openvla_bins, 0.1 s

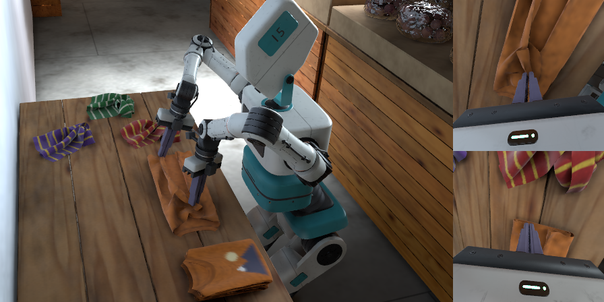R -234 7 1914, -37 84 40, 87 17 45, 2. L -104 158 1673, -23 85 47, 64 -23 73, 5. Base. Camera 1864, 6 -84 -53

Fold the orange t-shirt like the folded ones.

129 128 128 130 130 124 37 128 128 128 129 130 126 32 128 128 128
